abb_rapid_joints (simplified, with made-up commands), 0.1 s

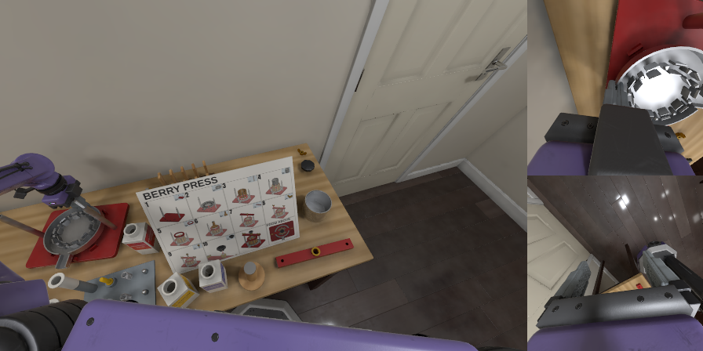R joints 147 68 29 53 -31 -118 -71, 450 -669 354, 0 0 -100, -100 6 0, 94. L joints 106 71 25 56 -35 -66 -89, 407 678 48, -2 -1 -100, -97 -23 2, 2. Torso joints 797. Base. Head 6 54. Camera 123 8 723, 58 6 -81, 10 -100 0
T_ROB_R: MoveAbsJ [146.6,67.9,28.8,53.5,-31.5,-118.0,-71.1], v10, fine, tool0;
T_ROB_R: g_MoveTo 94.0;
T_ROB_L: MoveAbsJ [106.3,71.3,25.4,56.3,-35.1,-65.8,-88.9], v10, fine, tool0;
T_ROB_L: g_MoveTo 2.3;
Set_torso [796.6];
Set_base [0.0,0.0,0.0];
Set_head [5.6,54.3];

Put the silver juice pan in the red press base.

T_ROB_R: MoveAbsJ [146.6,68.0,28.8,53.4,-31.5,-117.9,-71.2], v10, fine, tool0;
T_ROB_L: MoveAbsJ [103.8,70.3,26.0,55.0,-33.5,-65.5,-89.8], v100, fine, tool0;
T_ROB_L: g_MoveTo 0.0;
